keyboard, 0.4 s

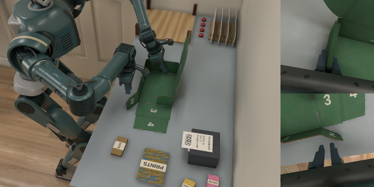R -50 908 890, 1 100 0, -20 0 -98, 16. L 127 972 1100, 44 89 -8, -19 0 -98, 9. Base. Camera 995, 0 72 69, 100 0 0

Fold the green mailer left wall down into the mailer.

R> a8 f52 w2 L> x2
